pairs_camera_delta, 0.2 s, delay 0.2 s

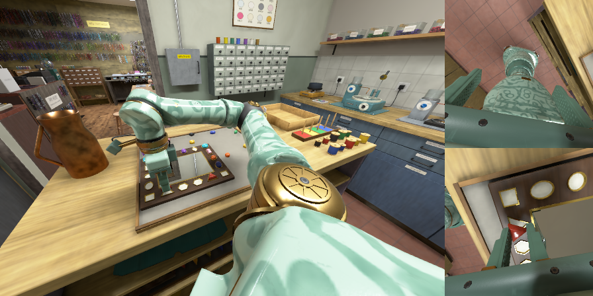R -164 101 423, 0 85 52, -43 -47 77, 24. L -294 64 -38, 0 85 52, 38 -48 79, 110. Base. Head -68 32. Camera 1426, 0 -85 -52

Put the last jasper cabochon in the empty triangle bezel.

R: position x=-1 y=+7 z=+4 rotation rx=+0.1 ry=-0.2 rz=+0.2 grip=-24 | L: position x=+0 y=+0 z=+0 | base forward=+0 left=+0 turn_left=+0.0 | head pan=+0.1 tilt=+0.0
